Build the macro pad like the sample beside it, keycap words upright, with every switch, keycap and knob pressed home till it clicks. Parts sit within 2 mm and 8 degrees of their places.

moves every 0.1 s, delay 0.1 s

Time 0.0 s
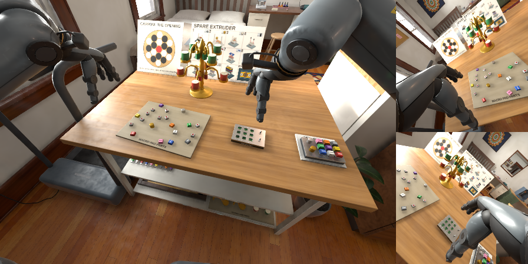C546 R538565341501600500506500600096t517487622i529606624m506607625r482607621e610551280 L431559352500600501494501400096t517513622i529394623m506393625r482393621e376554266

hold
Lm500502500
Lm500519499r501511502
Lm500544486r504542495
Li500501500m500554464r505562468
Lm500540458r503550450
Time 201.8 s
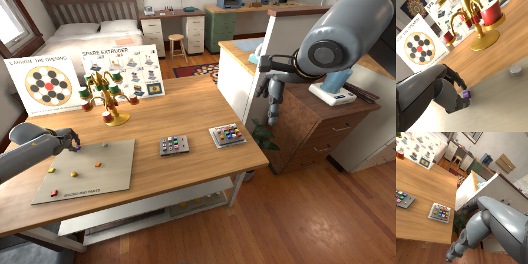C546 R544564337501600500506500600096t517487622i529606624m506607625r482607621e615550273 L358642365500600504530504405009t517472624i525436625m506456575r487460566e374568254

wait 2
L500499500t500495500i500504500
L500498500
Lt500495500i500504500
Lt500495500i500504500
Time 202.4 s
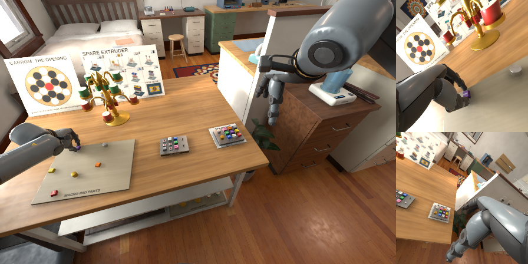C546 R544564337501600500506500600096t517487622i529606624m506607625r482607621e615550273 L358642365500600504530504405004t517468624i525439625m506456575r487460566e374568254

Lt500499500i500501500
Lt501499499i500501499m500500499r500500499
Lm500500498r500500498
Lt501496499i500504499
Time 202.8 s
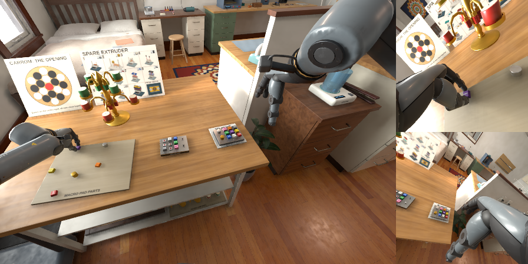C546 R544564337501600500506500600096t517487622i529606624m506607625r482607621e615550273 L358642365500600504530504405003t517467624i525439625m506456574r487460566e374568254

L500497500m500500498
L501492500t500497500
L506488500r500499499
L514485500501500500500
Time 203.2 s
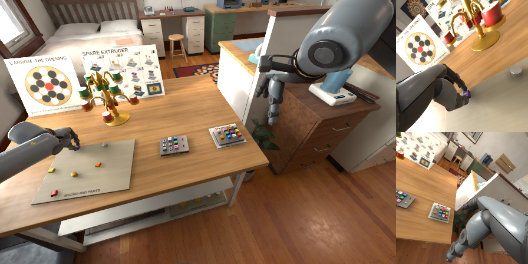C546 R544564337501600500506500600096t517487622i529606623m506607625r482607621e615550273 L359639365500600504530504405002t517467624i525440625m506456572r487460565e374566253

L526484500502499500500
L538485500502499500500e498494495
L545487501502499500500e499498498
L548490501502499500500
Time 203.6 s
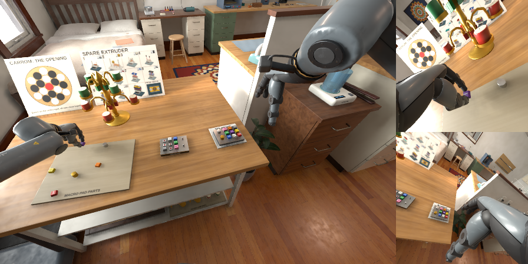C546 R544564337501600500506500600096t517487622i529606624m506607625r482607621e615550273 L372633365500600507531507405002t516467624i525440625m506456572r487459564e373564251

L550493502502499500500
L550494502502498500500
L550495501502498500500
L550495501503499500500
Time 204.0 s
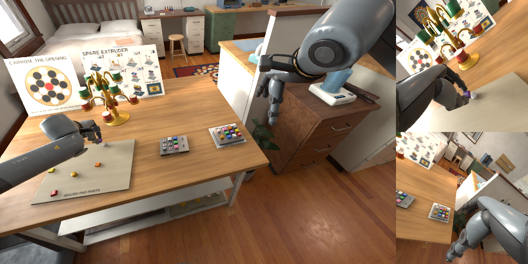C546 R544564337501600500506500600096t517487622i529606623m506607625r482607621e615550273 L394630366499599510534510406002t516467624i525440625m506456572r487459564e375571253

L550496501503499500500
L550498501502499500500
L551498501502499501500e514520518
L550498501502499501500e516519520
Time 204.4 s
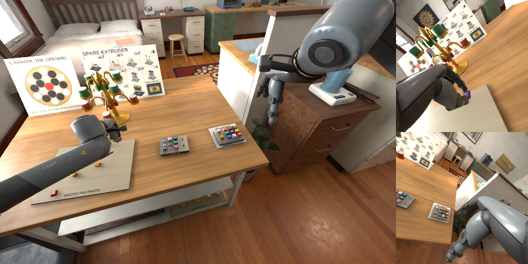C546 R544564337501600500506500600096t517487622i529606624m506607625r482607621e615550273 L416628367498599514535514407002t516467624i525440625m506456572r487459564e380580259

L551499501502499500500e519521520
L550500501502499500500e522522521
L550501501502499500500e525521522
L550502501502499500500e527520522
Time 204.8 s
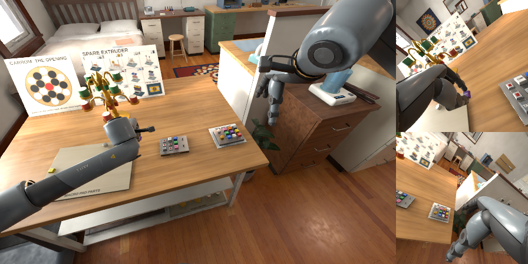C546 R544564337501600500506500600096t517487622i529606624m506607625r482607621e615550273 L438628367497598517537517409002t516467624i525440625m506456572r487459564e390590269

L550503501503499500500e529518522
L548505501503499500500e531516521
L540508501e528513516
L530510500501500500500e522510511
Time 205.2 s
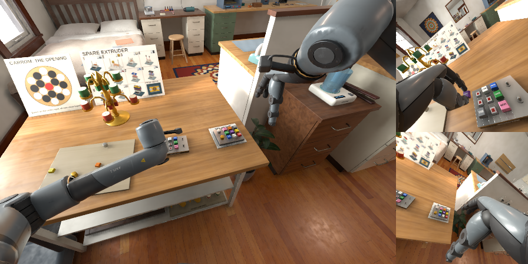C546 R544564337501600500506500600096t517487622i529606624m506607625r482607621e615550273 L459630368497598521538521410002t516467624i525440625m506456572r487459564e402597277

L516511499e512507505
L504511499e504504500
L499507500500500500500
hold
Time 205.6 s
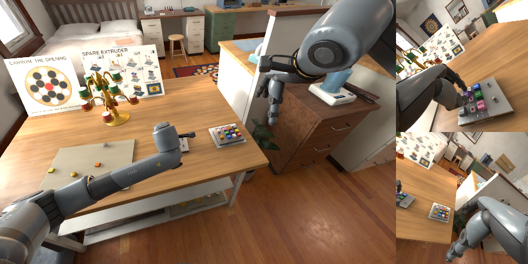C546 R544564337501600500506500600096t517487622i529606623m506607625r482607621e615550273 L465634368496598521539521410002t516467624i525440625m506456572r487459564e405599278

hold
hold
hold
hold
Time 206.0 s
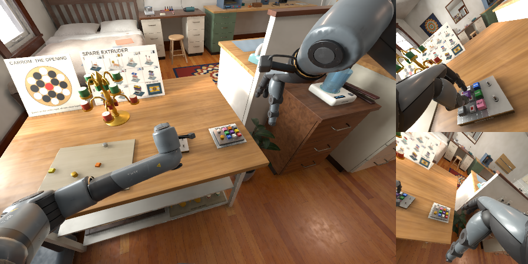C546 R544564337501600500506500600096t517487622i529606624m506607625r482607621e615550273 L465634368496598521539521410002t516467624i525440625m506456572r487459564e405599278

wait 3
L501504499501498503500
L502508499502497505500
L502508499501498504500
L501506500
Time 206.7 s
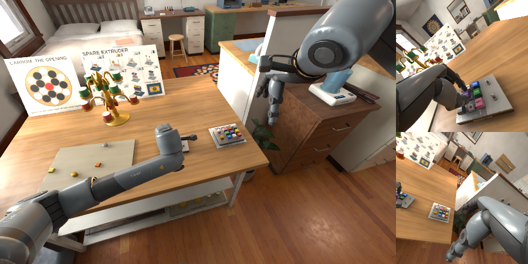C546 R544564337501600500506500600096t517487622i529606624m506607625r482607621e615550273 L465637368491597522540524412002t516467624i525440625m506456572r487459564e408600279

L500503500
hold
hold
Lt501497499i500502500
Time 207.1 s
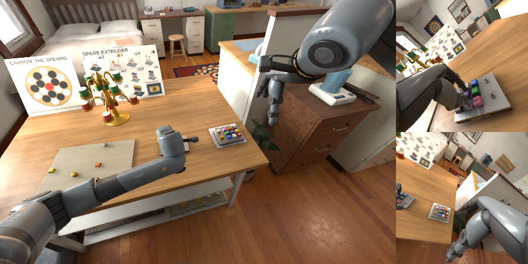C546 R544564337501600500506500600096t517487622i529606624m506607625r482607621e615550273 L465638368490597522540524412001t516466624i525441625m506456572r487459564e408600279

hold
hold
hold
L500502500500499500500t501499500i500501500
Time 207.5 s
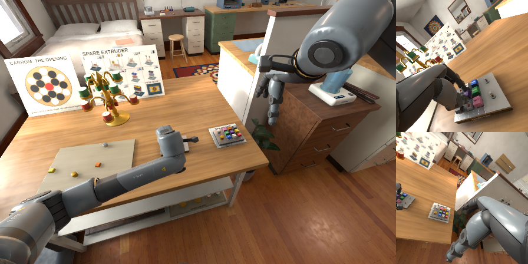C546 R544564337501600500506500600096t517487622i529606624m506607625r482607621e615550273 L465637368490597522540524412000t517465623i525441625m506456572r487459564e408600279

Lt499500500i500500499
Lt500501500i500499500
Lt500502500i500498500
Lt500503500i500497500
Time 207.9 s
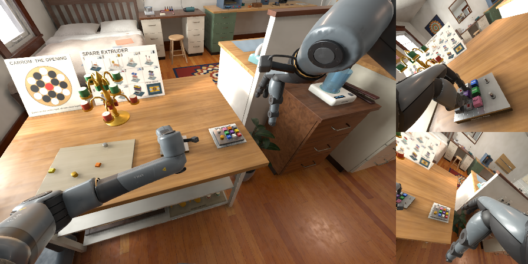C546 R544564337501600500506500600096t517487622i529606624m506607625r482607621e615550273 L465638368490597523541525412002t516466623i525440625m506456572r487459564e408601279

L500500500t500503500i500497500
L500497500t500503500i500496500
L500494500
L499492499497501498500
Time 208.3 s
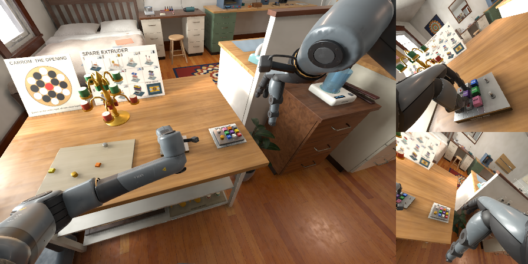C546 R544564337501600500506500600096t517487622i529606624m506607625r482607621e615550273 L465637368490597522541524412007t516470624i525436625m506456572r487459564e408600279

L500493496493501496500i500501500m500500501r500500501
L500496493488500493500m500500502r500501502
L500498492486500492500m500500502
L501499495490501495500m500500502r500500502e498496502
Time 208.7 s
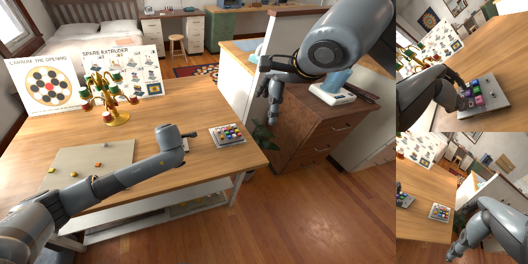C546 R544564337501600500506500600096t517487622i529606624m506607625r482607621e615550273 L465635365498600510542510410008t516470623i525436625m506456573r487460565e407600279

Lr500500501
hold
hold
hold
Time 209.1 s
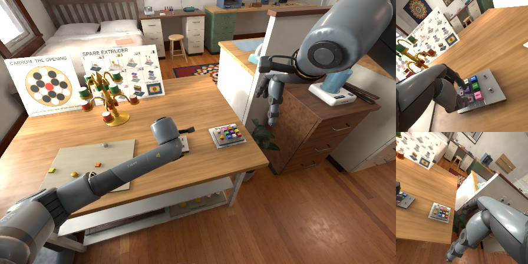C546 R544564337501600500506500600096t517487622i529606624m506607625r482607621e615550273 L466635364501600504541503409008t516470623i525436625m506456575r487460566e407599280

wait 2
L500506500500499499500
L500512500
L499514500500499500500
L500517499
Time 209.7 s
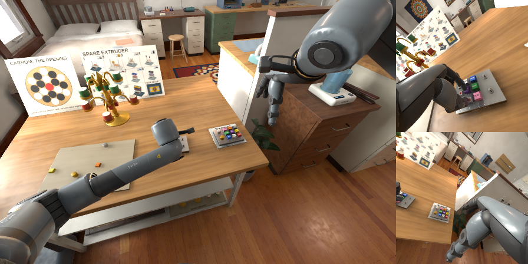C546 R544564337501600500506500600096t517487622i529606624m506607625r482607621e615550274 L466637365502600505542504409007t516470623i525438624m506456575r487460566e408600280

L500517498
Li500497502
hold
Li500496502
Lt501500500
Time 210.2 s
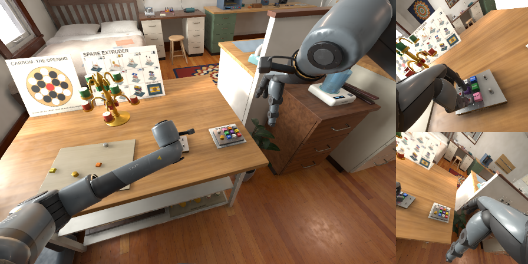C546 R544564337501600500506500600096t517487622i529606623m506607625r482607621e615550274 L466637366501600507542506410006t517470624i525439624m506456575r487460566e408600280

Li501495502
Li500494502
hold
L500515498t500501500i501493502
L500507498i501492502
L500499499
L499492500
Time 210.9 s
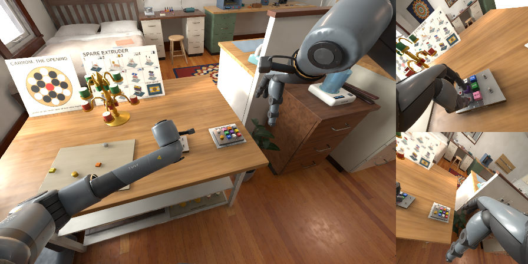C546 R544564337501600500506500600096t517487622i529606623m506607625r482607621e615550274 L466636365501600505542504409009t517471624i525434625m506456575r487460566e408600280

L498486500
L491482497500501500500i500503499
L482481494i500504499e483491495
L468485490500502500500i500504499e472488485
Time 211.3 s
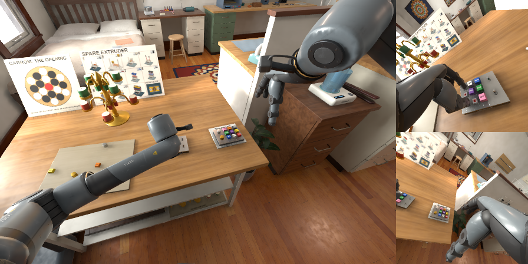C546 R544564337501600500506500600096t517487622i529606623m506607625r482607621e615550273 L462629363501600504541503409010t517471623i525434625m506456575r487460566e404598279

L456490488500503500500
L451494486500503500500
L450497484500503501500
L450500484500504501500
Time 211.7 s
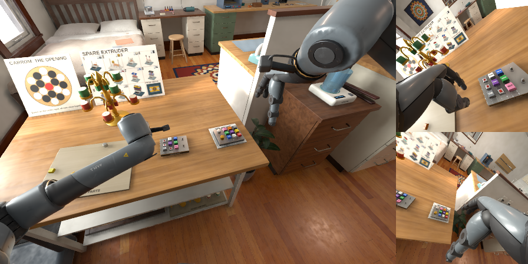C546 R544564337501600500506500600096t517487622i529606624m506607625r482607621e615550273 L442626357501600504537504407009t517471623i525435625m506456575r487460566e389592265

L451502485500504500500e470475462
L451503486500503500500e473472463
L450504486500503501500
L450506485500503501500
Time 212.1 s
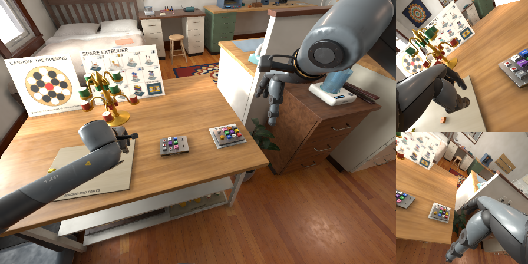C546 R544564337501600500506500600096t517487622i529606624m506607625r482607621e615550273 L420627350501600505532504405009t517471623i525435625m506456575r487460566e377580248

L451508485500503501500
L452511485500503500500
L453513485500503500500
L462515488500503501500
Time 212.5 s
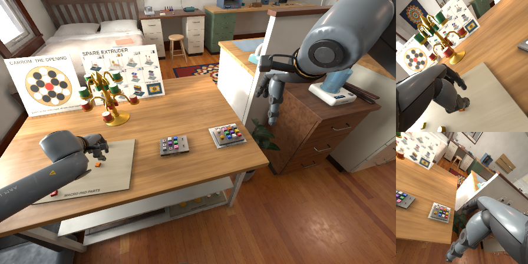C546 R544564337501600500506500600096t517487622i529606624m506607625r482607621e615550273 L399632344501600505527504404009t517471623i525435625m506456575r487460566e373570234

L474517492
L487516496
L496512499
L501507500e500500502
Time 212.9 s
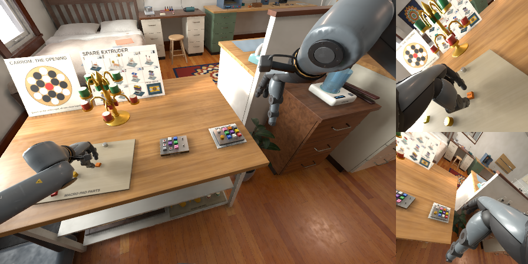C546 R544564337501600500506500600096t517487622i529606624m506607625r482607621e615550273 L392638342500600505525504403009t517471623i525435625m506456575r487460566e373571230

Le499497500
hold
hold
hold
L500503502500501500500
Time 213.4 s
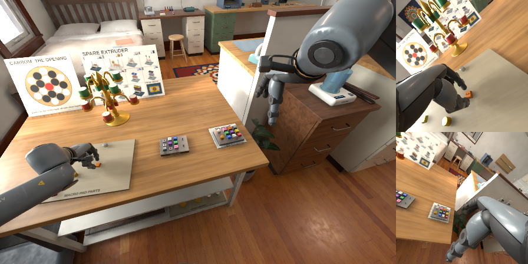C546 R544564337501600500506500600096t517487622i529606623m506607625r482607621e615550273 L392639342500600505525505403009t517471623i525435625m506456575r487460566e373570231

L499507504500502500500
L499509503
L500508501
hold
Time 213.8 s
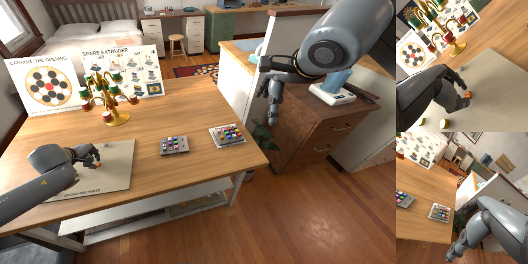C546 R544564337501600500506500600096t517487622i529606624m506607625r482607621e615550273 L391642343500600505524504403009t517471623i525435625m506456575r487460566e374572232

L501501500
hold
hold
L500500500t500498500i500503500
L500499500t500496500i499505500
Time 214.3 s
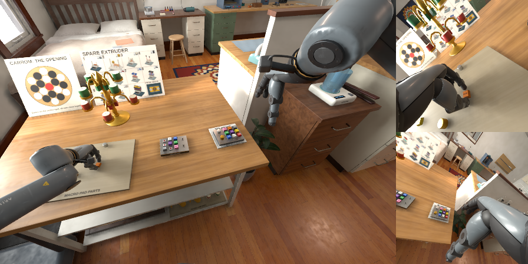C546 R544564337501600500506500600096t517487622i529606624m506607625r482607621e615550273 L392642343500600505524505403009t517471623i525436625m506456575r487460566e374572232

Lt500496500i499505500
L500499500t500496500i499505500
Lt500499500i500502500
Lt501499499i500502499m500500499r500500499
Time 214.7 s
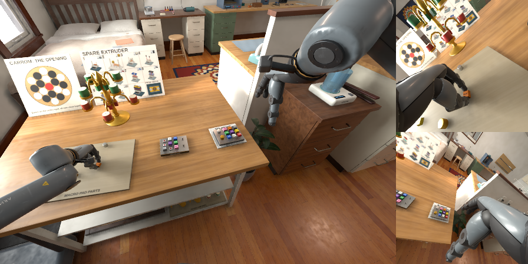C546 R544564337501600500506500600096t517487622i529606624m506607625r482607621e615550273 L392642343500600505524505403003t516468624i525440626m506456575r487460566e374572232

Lm500500498r500500498
L500499500t501496499i500504499
L500496500m500500498
L501492500
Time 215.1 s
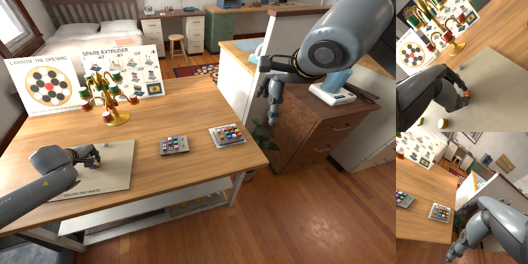C546 R544564337501600500506500600096t517487622i529606623m506607625r482607621e615550273 L392642343500600505524505403003t517468623i525441625m506456573r487460565e373572232

L505488501
L512484503501499500500
L526482507502498500500
L539483510502498500500
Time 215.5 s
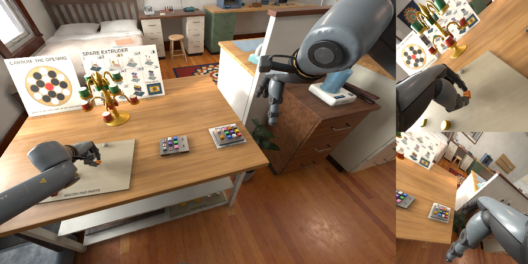C546 R544564337501600500506500600096t517487622i529606624m506607625r482607621e615550273 L396636344500600506525506403003t517468623i525441625m506456572r487460565e373572233

L547485512503497501500
L550489512503497501500
L551492513503497500500
L551493513504497499500
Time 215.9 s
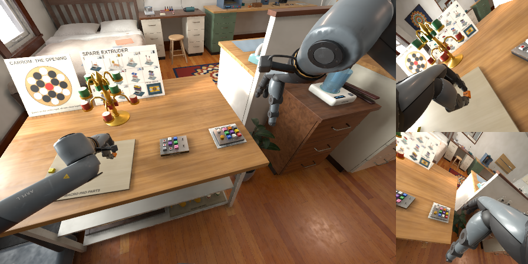C546 R544564337501600500506500600096t517487622i529606624m506607625r482607621e615550273 L416630349499600510529510405003t517468623i525441625m506456572r487460565e378583244

L551495512504497500500e521527532
L552497512503497500500e524525535
L552498513503497500500
L552500512504497500500
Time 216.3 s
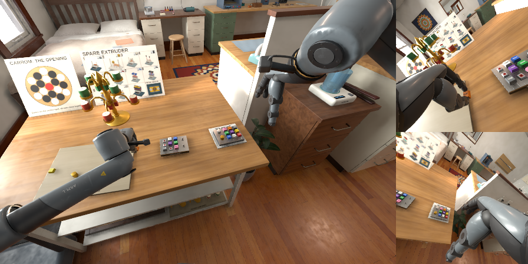C546 R544564337501600500506500600096t517487622i529606623m506607625r482607621e615550273 L438628355498599515534515407003t517468623i525441625m506456572r487460565e389595259

L552502512504497501500
L550504512503497501500
L541508510503498500500e530511524
L529512506502499500500
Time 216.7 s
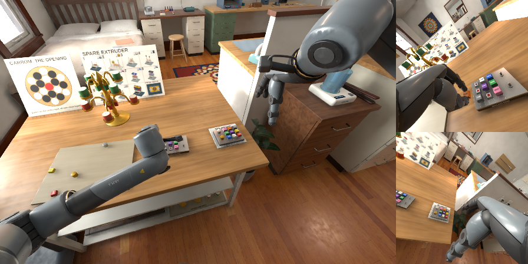C546 R544564337501600500506500600096t517487622i529606624m506607625r482607621e615550273 L460629361496598520538520410003t517468623i525441625m506456572r487460564e404603271

L515513503501499500500
L504511501
L499506500
L499502499
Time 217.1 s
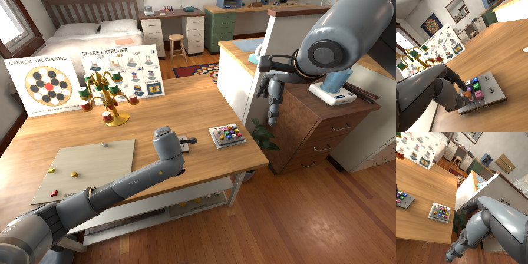C546 R544564337501600500506500600096t517487622i529606624m506607625r482607621e615550273 L466634362496598521539521410003t517468623i525441625m506456572r487460565e407605273

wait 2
L500500500
hold
Lt500497500r500500499
hold
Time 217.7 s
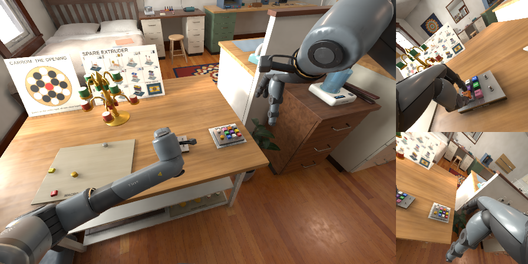C546 R544564337501600500506500600096t517487622i529606624m506607625r482607621e615550273 L466635362496598521539521410003t517468623i525441625m506456572r487460564e407605272

hold
hold
L502503500502500504500
L503506499503499507500
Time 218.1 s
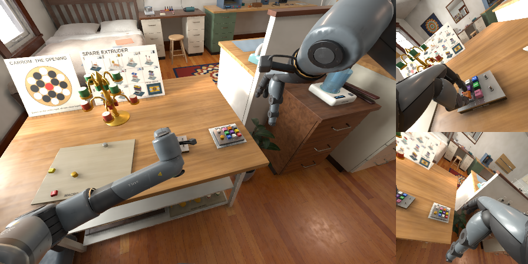C546 R544564337501600500506500600096t517487622i529606624m506607625r482607621e615550273 L466635362495597522539522411003t516468624i525441625m506456572r487460564e408605273

L502507499503499505500
L500507500
hold
hold
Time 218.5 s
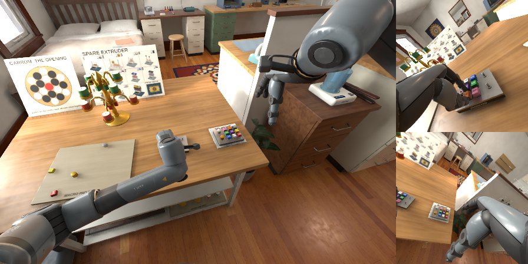C546 R544564337501600500506500600096t517487622i529606624m506607625r482607621e615550273 L466638362489596525538527412002t516467624i524442625m506456572r487460564e409605273

hold
hold
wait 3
L499501500
L498502501
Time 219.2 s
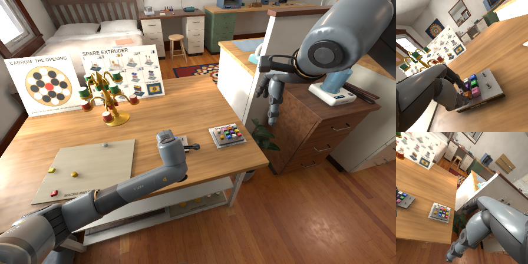C546 R544564337501600500506500600096t517487622i529606624m506607625r482607621e615550273 L466638362489596525538527412002t516467624i524442625m506456572r487460564e409605273

hold
hold
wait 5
L499500498510498502500
L500499496518496503500
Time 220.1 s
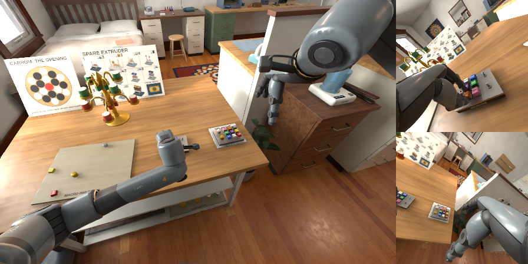C546 R544564337501600500506500600096t517487622i529606624m506607625r482607621e615550273 L466637362489596527538529412002t516467624i524442625m506456572r487460564e408606272

L501501497514497502500
L501503499t501497499
Li500501500
L500502501
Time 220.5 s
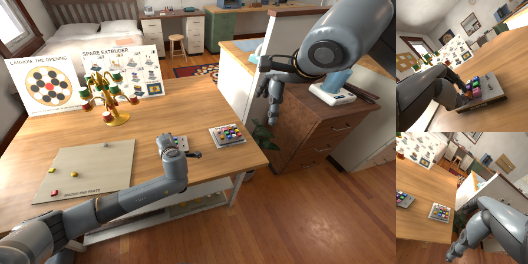C546 R544564337501600500506500600096t517487622i529606623m506607625r482607621e615550273 L466638361485590541541543420000t516466623i524444624m506456572r487460564e409607270

hold
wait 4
L499502502
L498502503
hold
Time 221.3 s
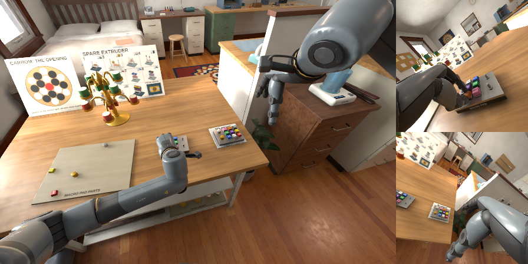C546 R544564337501600500506500600096t517487622i529606624m506607625r482607621e615550274 L466638362486590541540544420000t516466623i524444625m506456572r487460564e409607270

L498502502
hold
hold
hold
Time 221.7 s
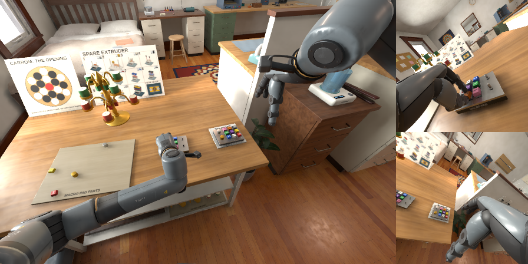C546 R544564337501600500506500600096t517487622i529606623m506607625r482607621e615550274 L466638362486590541540543419000t516466623i524445624m506456572r487460564e408607270

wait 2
L499494501t501498500i500499500e499497504
L500487500498500500500t500501500i500496500m500500501r500500501e498496505
L501489499489500496500t500504500i500493500m500500503r500500503e501497505
L501495496480500491500t500505500i500493500e504498506
